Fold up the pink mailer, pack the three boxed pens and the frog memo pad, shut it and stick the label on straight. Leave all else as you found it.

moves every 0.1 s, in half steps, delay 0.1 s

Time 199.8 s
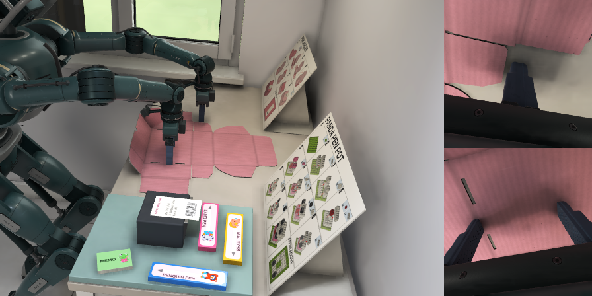C531 R471689553501600499499501600100e431607496 L494690620500600501499499600000e429627655

L506508475
L503506482
L503498489
L501488487496500500500
L502472480483500499500
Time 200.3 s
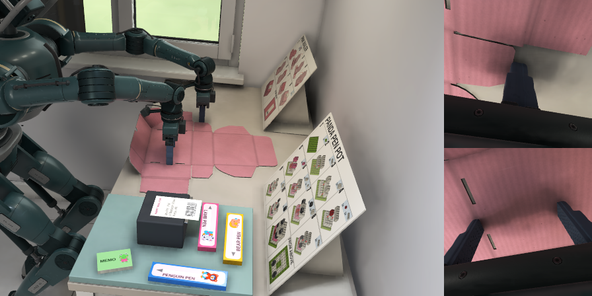C531 R471689553501600499499501600100e431607496 L495690618500600502498498600000e430627653

L503462470469500500500
L503458456467502500500e496490512
L502462440474502500500e502488496
L501472419491502501500
L501490407507502503500
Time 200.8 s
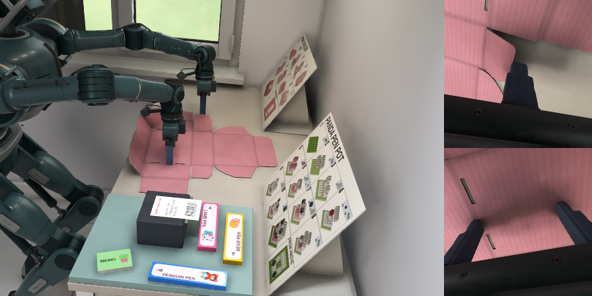C531 R471689553501600499499501600099e431607496 L495679611501598483498517598000e429624657

L505500417517500501500
L504510427522500501500
L504528434519500500500
R497532495 L504542446516500499500
L504550465
